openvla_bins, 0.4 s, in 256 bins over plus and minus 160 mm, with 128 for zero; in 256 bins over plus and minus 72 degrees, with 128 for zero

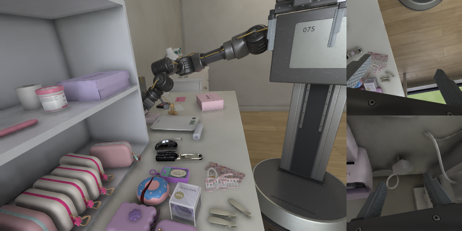R -183 -2 826, -67 71 23, 10 39 -91, 63. L 306 -176 416, 10 92 38, 75 18 -64, 110. Camera 368, -10 -92 -38

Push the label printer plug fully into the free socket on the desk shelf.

112 149 137 128 130 130 146 128 128 128 128 128 128 255
